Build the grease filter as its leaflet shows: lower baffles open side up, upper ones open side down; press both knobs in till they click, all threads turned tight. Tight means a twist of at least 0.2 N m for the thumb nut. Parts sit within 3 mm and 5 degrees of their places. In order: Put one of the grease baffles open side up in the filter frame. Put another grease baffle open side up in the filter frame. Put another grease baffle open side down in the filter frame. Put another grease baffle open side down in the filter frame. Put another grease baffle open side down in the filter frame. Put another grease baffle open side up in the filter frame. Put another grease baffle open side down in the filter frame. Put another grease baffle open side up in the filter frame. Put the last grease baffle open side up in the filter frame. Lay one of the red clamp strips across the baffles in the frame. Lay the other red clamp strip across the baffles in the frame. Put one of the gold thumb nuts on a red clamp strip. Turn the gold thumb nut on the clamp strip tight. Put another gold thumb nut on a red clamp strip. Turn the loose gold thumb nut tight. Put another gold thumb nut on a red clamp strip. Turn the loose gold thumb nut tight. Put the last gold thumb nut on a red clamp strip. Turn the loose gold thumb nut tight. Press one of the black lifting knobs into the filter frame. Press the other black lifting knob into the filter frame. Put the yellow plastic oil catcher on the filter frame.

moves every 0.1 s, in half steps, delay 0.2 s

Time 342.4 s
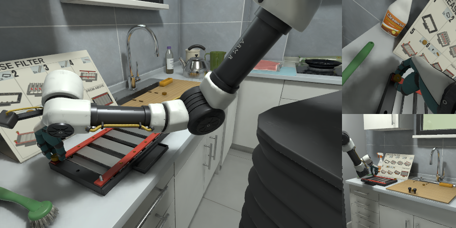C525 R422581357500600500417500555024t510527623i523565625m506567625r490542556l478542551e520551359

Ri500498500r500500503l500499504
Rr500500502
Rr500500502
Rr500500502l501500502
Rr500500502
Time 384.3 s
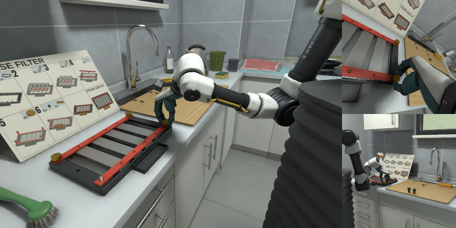C525 R496580404500600500428500569025t514527624i524567625m507567625r490541557l478541552e587560385

R501496496498382502500i500501501r500499503l501499504
R503496496498386500500r500500502
R501496496498390500500r500500502
R500496498498396500500r500500502l500500501
R498496500496398499500r500500502l500500501
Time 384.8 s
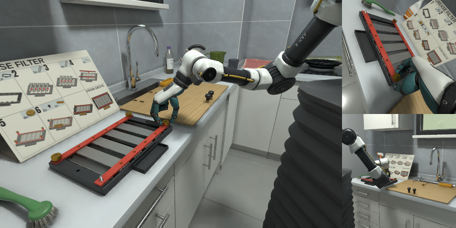C525 R496580404500600501402500478027t514526624i524568626m507568625r490540563l479539558e597548421

R498496500496400499500r500500502
R498494500498400500500
R498494498498394500500
R499494496498386500500
R501494494496408499500
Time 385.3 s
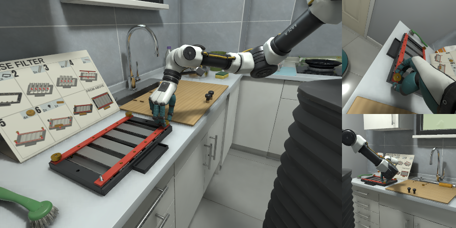C525 R496580404500600501450501413027t514526624i524568626m507568625r490540566l479539559e586535433

R501494496498448500500
hold
hold
hold
hold
